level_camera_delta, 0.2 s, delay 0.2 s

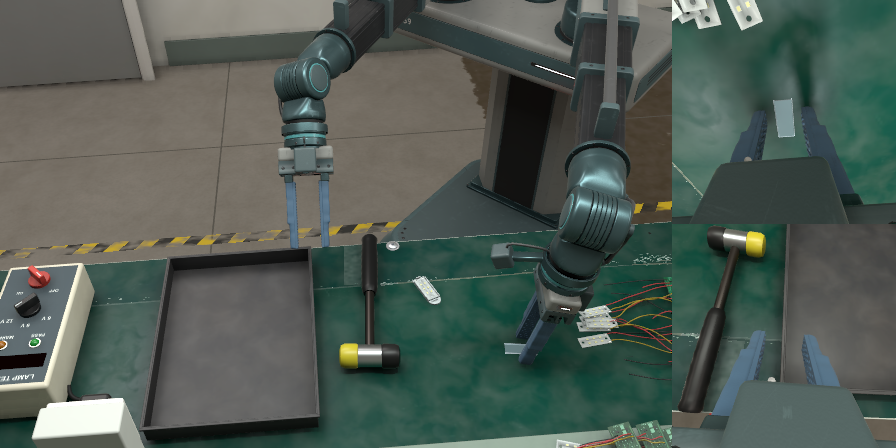R -68 713 742, 2 72 -69, -100 -1 -3, 34. L 231 776 589, -18 98 2, -9 1 -100, 32. Camera 789, -3 68 74, 100 4 0

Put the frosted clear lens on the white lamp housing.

R500500500 L500501500500500500480
